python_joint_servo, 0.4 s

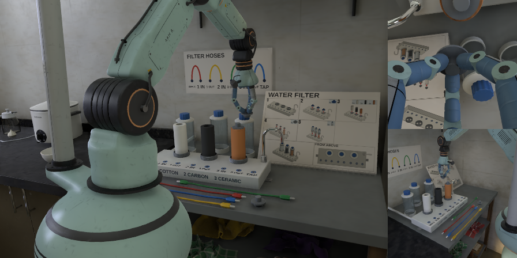R joints -11 36 81 -1 54 -61, 588 117 233, 8 1 -100, 30 95 3, 12, tips 0 -14 146, 12 7 146, -13 7 146. Torso joints 318. Base. Camera -372 -605 495, 66 70 -27, 71 -70 -6
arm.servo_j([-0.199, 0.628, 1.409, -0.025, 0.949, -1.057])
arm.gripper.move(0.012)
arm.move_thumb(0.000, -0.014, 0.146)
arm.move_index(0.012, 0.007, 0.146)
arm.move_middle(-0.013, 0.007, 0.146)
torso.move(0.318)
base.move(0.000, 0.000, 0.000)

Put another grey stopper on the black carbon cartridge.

arm.servo_j([-0.367, 0.528, 1.577, -0.038, 0.890, -1.000])
arm.gripper.move(0.000)
arm.move_thumb(0.000, -0.002, 0.140)
arm.move_index(-0.003, -0.002, 0.137)
arm.move_middle(0.002, -0.002, 0.137)
